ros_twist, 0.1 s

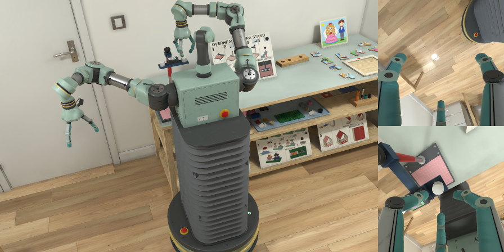R 446 -9 368, 0 0 -100, -86 -52 0, 57, tips 0 -37 146, 31 18 146, -32 18 146. L 49 608 252, 0 0 -100, 0 -100 0, 142, tips 0 82 147, 71 -41 147, -71 -41 147. Base. Camera -1361 398 1216, 79 -17 -59, -27 -96 -7

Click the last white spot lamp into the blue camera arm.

right_twist: {linear: {x: -0.250, y: 0.005, z: 0.073}, angular: {x: 0.00, y: 0.00, z: 0.00}}
right_gripper: {position: 0.057}
right_thumb: {thumb_x: 0.000, thumb_y: 0.000, thumb_z: 0.000}
right_index: {index_x: 0.000, index_y: 0.000, index_z: 0.000}
right_middle: {middle_x: 0.000, middle_y: 0.000, middle_z: 0.000}
left_twist: {linear: {x: 0.000, y: 0.000, z: 0.000}, angular: {x: 0.00, y: 0.00, z: 0.00}}
left_gripper: {position: 0.142}
left_thumb: {thumb_x: 0.000, thumb_y: 0.000, thumb_z: 0.000}
left_index: {index_x: 0.000, index_y: 0.000, index_z: 0.000}
left_middle: {middle_x: 0.000, middle_y: 0.000, middle_z: 0.000}
cmd_vel: {linear: {x: 0.000, y: 0.000}, angular: {z: 0.00}}
